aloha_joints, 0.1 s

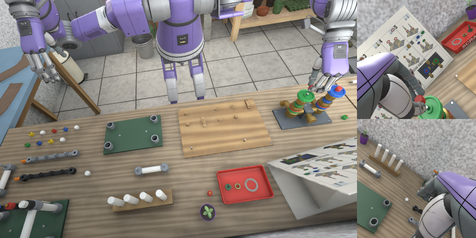R joints 3 70 78 124 91 -110 15, 295 -437 317, 0 0 -100, 100 0 0, 96, tips 15 -12 123, 21 106 124, 4 106 125, -13 107 122. L joints 139 93 -107 116 82 -59 15, 456 384 193, 5 -1 -100, -98 18 -5, 10, tips 15 -34 124, 23 -58 125, 6 -58 125, -10 -43 56. Torso joints 442. Base. Camera 791 -78 663, -53 -1 -85, 14 99 -9
[2.429, 1.629, -1.862, 2.032, 1.438, -1.028, 0.263, 0.10, 0.015, -0.034, 0.124, 0.023, -0.058, 0.125, 0.006, -0.058, 0.125, -0.010, -0.043, 0.056, 0.048, 1.217, 1.363, 2.164, 1.594, -1.923, 0.266, 1.00, 0.015, -0.012, 0.123, 0.021, 0.106, 0.124, 0.004, 0.106, 0.125, -0.013, 0.107, 0.122, 0.442, 0.000, 0.000, 0.000]

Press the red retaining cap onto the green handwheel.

[2.395, 1.638, -1.881, 2.033, 1.413, -0.984, 0.262, 0.00, 0.016, -0.042, 0.122, 0.023, -0.054, 0.124, 0.006, -0.054, 0.123, -0.010, -0.043, 0.056, 0.048, 1.217, 1.363, 2.164, 1.594, -1.923, 0.266, 1.00, 0.015, -0.012, 0.123, 0.021, 0.106, 0.124, 0.004, 0.106, 0.125, -0.013, 0.107, 0.122, 0.442, 0.000, 0.000, 0.000]
